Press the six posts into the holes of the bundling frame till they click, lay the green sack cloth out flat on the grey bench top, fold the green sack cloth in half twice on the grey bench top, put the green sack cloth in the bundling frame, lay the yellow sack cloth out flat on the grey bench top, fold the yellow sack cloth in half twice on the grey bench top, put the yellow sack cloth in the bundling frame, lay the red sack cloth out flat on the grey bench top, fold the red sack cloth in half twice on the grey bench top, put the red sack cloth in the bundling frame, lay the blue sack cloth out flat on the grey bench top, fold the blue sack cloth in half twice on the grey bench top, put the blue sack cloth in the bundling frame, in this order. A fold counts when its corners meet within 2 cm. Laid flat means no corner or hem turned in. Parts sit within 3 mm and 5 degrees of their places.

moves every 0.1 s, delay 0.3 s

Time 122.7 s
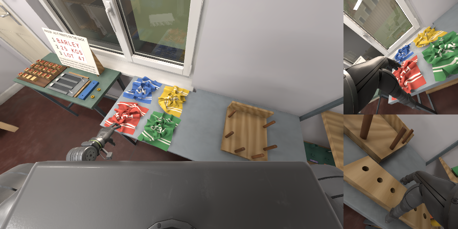C563 R662683236500600500534499594081t513489603i520588605m506589605r492534555l482533550e593607197 L428651292503598521487521403081t513511603i520411604m505410605r492467556l482467550e425608188 E500562

R482441511501498500500
R466458521502495500500
R452476531503492500500
R444488537504490500500
R441493540505490501500
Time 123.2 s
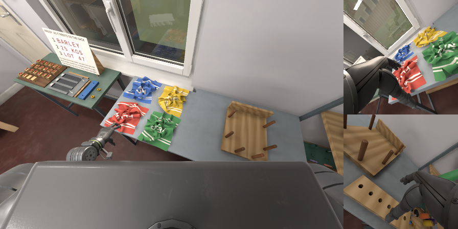C563 R657660239501600501532499595081t513489603i520588605m506589605r492534555l482533550e589598183 L428651293503598521487521403081t513511603i520411604m505410605r492467556l482467550e426608188 E500562

R440495541505490501500
R440496541505490501500
R440497541505490500500
R440497541505490500500
R440497541505490500500
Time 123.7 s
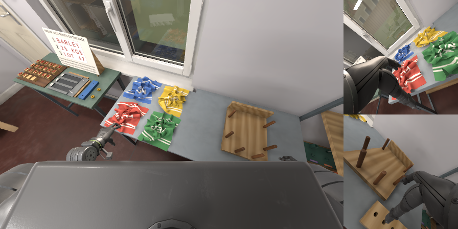C563 R634656255501600506519494598081t513489603i520588605m506589605r492534555l482533550e579600179 L428651292503598521487521403081t513511603i520411604m505410605r492467556l482467550e426608188 E500562

R440496541505490500500
R441496541505490500500
R441496542505490500500e498508508
R441497541504490500500e512503507
R442497540504490501500e520501508
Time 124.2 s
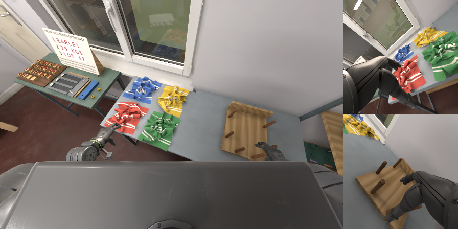C563 R609655272501599513505487599081t513489603i520588605m506589605r492534555l482533550e571605181 L428651292503598521487521403081t513511603i520411604m505410605r492467556l482467550e426608188 E500562

R443497538504490501500e511509514
R449497534504491501500e504513517
R458497528504492500500e503512516
R471498520e506508512
R484498511e506503507
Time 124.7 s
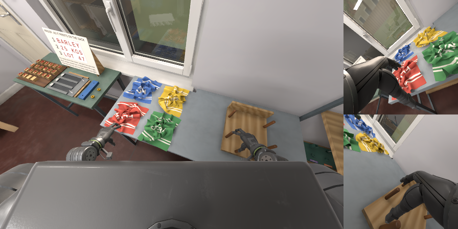C563 R587653287499598518492482598081t513489603i520588605m506589605r492534555l482533550e574607184 L428651292503598521487521403081t513511603i520411604m505410605r492467556l482467550e426608188 E500562

Re504501503
hold
hold
hold
hold
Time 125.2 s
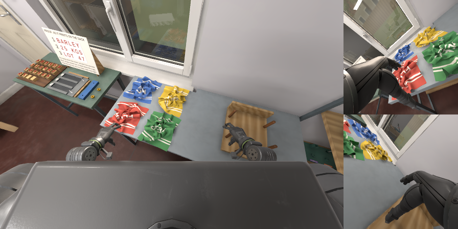C563 R578652293498598520487480597081t513489603i520588605m506589605r492534555l482533550e576610189 L428651292503598521487521403081t513511603i520411604m505410605r492467556l482467550e426608188 E500562

R500501501
R501501500
R501501500
hold
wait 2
B500497497
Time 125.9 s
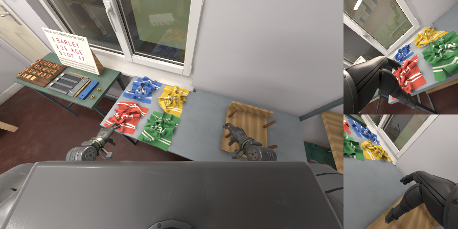C563 R578653293498598520487480597081t513489603i520588605m506589605r492534555l482533550e576610189 L428651292503598521487521403081t513511603i520411604m505410605r492467556l482467550e426608188 E500562

B500488490
B500475478
B500462467
B499452458
B499444452
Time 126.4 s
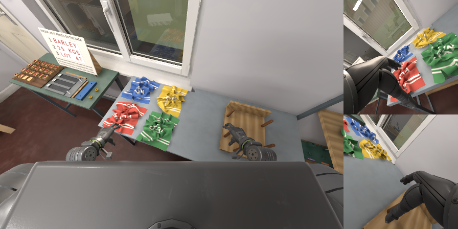C563 R579652293498598520487480597081t513489603i520588605m506589605r492534555l482533550e579610189 L429652292504598521487521403081t513511603i520411604m505410605r492467556l482467550e429608188 E500562

B499440447
B499439446
B498441448
B498445453
B499454460
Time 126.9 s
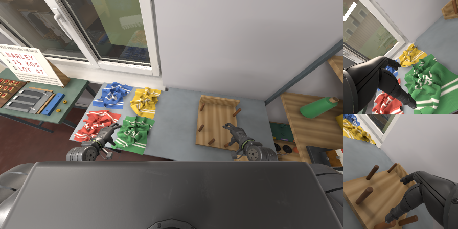C563 R578653293498598520487480597081t513489603i520588605m506589605r492534555l482533550e573610190 L428651292503598521487521403081t513511603i520411604m505410605r492467556l482467550e423608185 E500562

B500465469
R496499500 B500477480
B500490491
hold
hold
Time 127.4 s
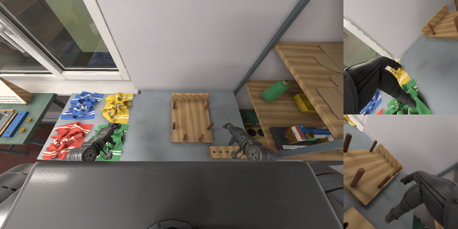C563 R577653293497598520487479597081t513489603i520588605m506589605r492534555l482533550e574610189 L427651292502598521487521403081t513511603i520411604m505410605r492467556l482467550e424608188 E500562

hold
hold
hold
hold
hold
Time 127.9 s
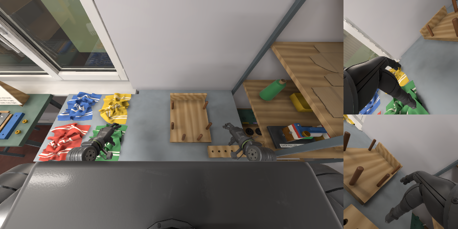C563 R578653293498598520487480597081t513489603i520588605m506589605r492534555l482533550e577610189 L428651292503598521487521403081t513511603i520411604m505410605r492467556l482467550e426608188 E500562

hold
L509501507499499499500
L521503515498498498500
L535504525497497496500e521526527
L544505532496497495500e514527535
